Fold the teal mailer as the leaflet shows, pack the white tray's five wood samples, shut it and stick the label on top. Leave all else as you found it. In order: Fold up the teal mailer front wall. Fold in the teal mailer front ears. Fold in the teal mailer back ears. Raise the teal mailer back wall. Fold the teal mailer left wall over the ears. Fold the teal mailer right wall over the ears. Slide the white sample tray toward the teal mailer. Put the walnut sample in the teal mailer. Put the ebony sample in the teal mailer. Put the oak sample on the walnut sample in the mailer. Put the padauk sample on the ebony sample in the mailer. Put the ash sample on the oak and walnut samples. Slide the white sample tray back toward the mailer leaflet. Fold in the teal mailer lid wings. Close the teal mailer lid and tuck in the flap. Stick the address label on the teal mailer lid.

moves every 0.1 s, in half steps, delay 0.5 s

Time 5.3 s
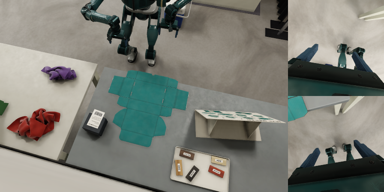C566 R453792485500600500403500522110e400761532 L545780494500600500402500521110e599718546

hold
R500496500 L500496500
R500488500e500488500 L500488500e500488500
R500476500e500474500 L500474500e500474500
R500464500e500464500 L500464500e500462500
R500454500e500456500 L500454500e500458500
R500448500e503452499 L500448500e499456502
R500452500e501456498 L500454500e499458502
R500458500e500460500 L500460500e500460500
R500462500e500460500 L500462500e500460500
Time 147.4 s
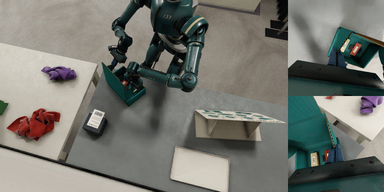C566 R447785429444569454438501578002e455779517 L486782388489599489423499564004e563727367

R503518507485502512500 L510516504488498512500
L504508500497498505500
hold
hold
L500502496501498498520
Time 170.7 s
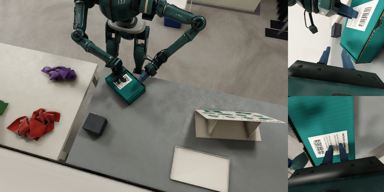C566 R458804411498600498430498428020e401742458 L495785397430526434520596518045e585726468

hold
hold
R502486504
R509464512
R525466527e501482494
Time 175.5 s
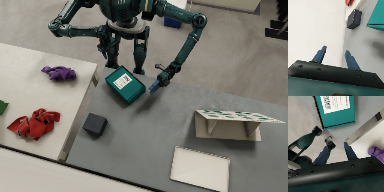C566 R443773445498600498430498429050e371727463 L510768374428514432510599509060e585724468

hold
hold
hold
hold
hold
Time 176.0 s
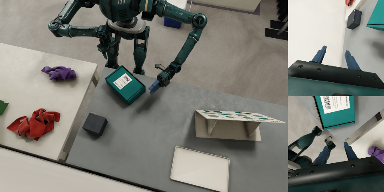C566 R443773445498600498430498429050e371727463 L510768375428514432510599510060e585724468

done
